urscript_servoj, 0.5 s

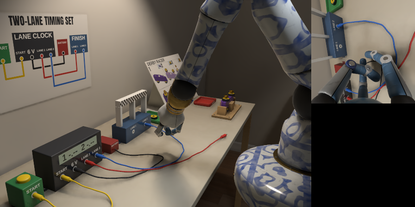R joints -31 30 -28 131 83 -16 148, 507 -70 88, 44 -43 -79, -57 55 -61, 21, tips 0 28 100, 12 7 147, -12 6 147. Torso joints 509. Base. Camera 131 744 475, 43 -85 -30, -89 -45 1
servoj([-0.5386, 0.5190, -0.4829, 2.2919, 1.4455, -0.2837, 2.5745])
rq_move(218)
set_thumb([0.000, 0.028, 0.100])
set_index([0.012, 0.007, 0.147])
set_middle([-0.012, 0.006, 0.147])
set_torso([0.509])
set_base([0.000, 0.000, 0.0000])

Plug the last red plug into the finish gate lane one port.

servoj([-0.3084, 0.4916, -0.4341, 2.3019, 2.0917, -0.4200, 2.2624])
